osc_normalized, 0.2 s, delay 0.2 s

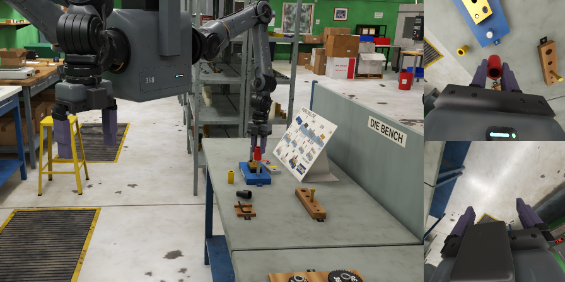R 353 -497 480, 0 0 -100, 0 -100 0, 94. L 139 515 173, 0 0 -100, 100 7 0, 31. Base. Camera 1008 -969 730, -58 76 -29, 79 61 3

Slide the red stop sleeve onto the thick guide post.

[0.000, 0.000, 0.000, 0.000, 0.000, 0.000, -1.00, -0.175, 0.217, 0.027, -0.002, -0.001, 0.057, 1.00, 0.000, 0.000, 0.000]
